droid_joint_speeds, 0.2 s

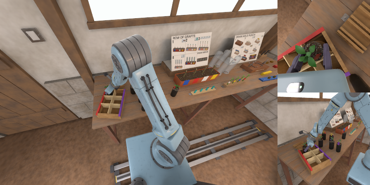R joints -33 32 -13 115 84 27 60, 549 269 87, 37 47 -80, 80 -60 1, 48. Torso joints 451. Camera 15 167 634, 62 -15 -77, -23 -97 0

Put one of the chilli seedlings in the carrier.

[0.00, 0.00, 0.00, 0.00, 0.00, 0.00, 0.00, 0.12, 0.000]
